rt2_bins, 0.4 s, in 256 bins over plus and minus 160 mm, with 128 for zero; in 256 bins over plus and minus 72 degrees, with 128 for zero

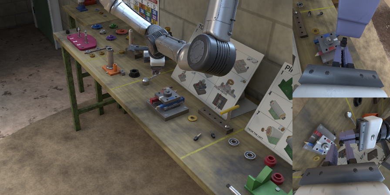R -22 42 210, 30 48 -82, 45 69 57, 24. L 2 79 158, -44 -68 -58, -84 54 0, 6. Base. Camera -717 -904 818, 47 69 -55, 82 -57 -1

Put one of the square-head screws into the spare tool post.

0 131 133 120 130 131 124 189 128 128 128 128 128 128 255 128 128 128
